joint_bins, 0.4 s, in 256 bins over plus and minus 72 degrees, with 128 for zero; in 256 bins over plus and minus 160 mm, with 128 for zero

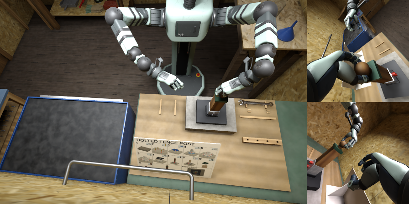R joints 139 37 38 101 -15 -14 -60, 562 -40 357, 31 53 -79, 39 69 61, 20, tips 14 17 90, 14 62 92, 5 36 62, -8 34 56. L joints 141 24 28 65 2 -68 -68, 577 175 365, -1 -1 -100, -33 94 0, 39, tips 12 -13 104, 20 -64 105, 6 -64 105, -9 -35 48. Torso joints 708. Base. Camera 960 -53 1136, -38 -12 -92, -10 99 -9

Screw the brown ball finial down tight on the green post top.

128 128 128 128 128 128 128 62 128 128 128 128 128 128 128 128 128 128 128 128 127 128 128 126 126 126 127 130 129 135 129 129 124 129 127 124 129 128 128 128 128 128 128 128
